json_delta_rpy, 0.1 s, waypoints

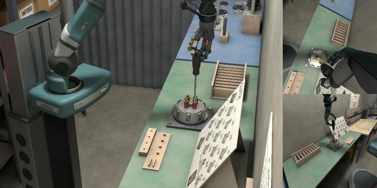R 466 305 303, -6 -60 -80, 8 80 -60, 54, tips 15 12 124, 24 81 125, 7 82 125. Base. Camera 1182 -1097 1041, -50 71 -50, 83 56 -2

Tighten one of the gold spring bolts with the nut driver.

{"arm": {"position": {"x": -1.0, "y": -0.3, "z": 1.1}, "rotation": {"roll": 0.0, "pitch": 0.0, "yaw": 16.6}, "thumb": {"thumb_x": 0.0, "thumb_y": -0.2, "thumb_z": 0.0}, "index": {"index_x": 0.0, "index_y": 0.2, "index_z": 0.0}, "middle": {"middle_x": 0.0, "middle_y": -0.1, "middle_z": 0.0}}}
